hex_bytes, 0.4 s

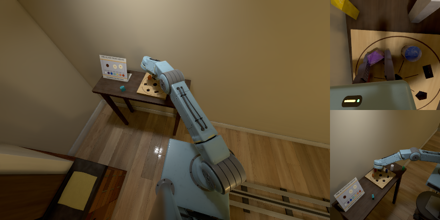R -12 654 638, 53 85 0, 0 -1 -100, 31. Camera 699, 0 87 50, 100 0 0

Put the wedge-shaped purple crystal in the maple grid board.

7FE80880F80D7FE803643
